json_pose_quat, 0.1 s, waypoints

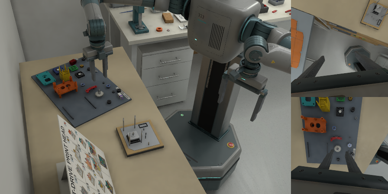R 577 -294 119, 1 0 -100, -97 25 -1, 49. L 454 346 251, 0 0 -100, 0 -100 0, 128. Base. Camera 1342 647 1043, -58 -49 -66, -67 74 4
{"right": {"position": [0.577, -0.294, 0.119], "rotation": [0.003, -0.613, 0.790, -0.003], "gripper": 0.049}, "left": {"position": [0.454, 0.346, 0.251], "rotation": [0.000, 1.000, 0.001, -0.001], "gripper": 0.128}, "base": [0.000, 0.000, 0.000]}

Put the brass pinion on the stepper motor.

{"right": {"position": [0.547, -0.375, 0.119], "rotation": [-0.004, -0.637, 0.771, -0.002]}, "left": {"position": [0.454, 0.347, 0.251]}}
